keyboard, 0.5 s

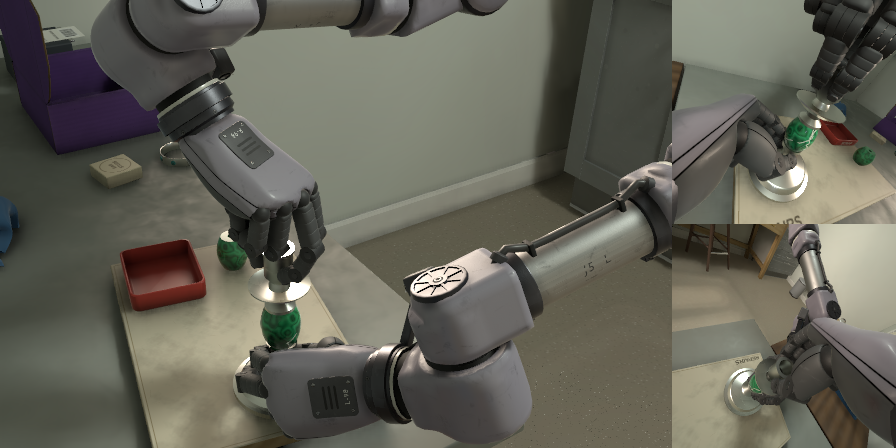R -53 394 583, 0 100 0, 89 0 -46, 20, tips 15 29 124, 22 67 125, 5 63 125, -12 42 58, -28 39 52. L -53 503 579, -32 50 80, 93 3 36, 16, tips 15 -29 124, 21 -57 125, 5 -63 126, -12 -43 56, -28 -40 51. Base. Camera 562, 0 52 85, 100 0 0

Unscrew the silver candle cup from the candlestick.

R> f1 e1 z3 thumb -1 -18 5 index 1 10 2 middle 0 8 3 ring 0 -1 0 little 0 -1 2 L> x15
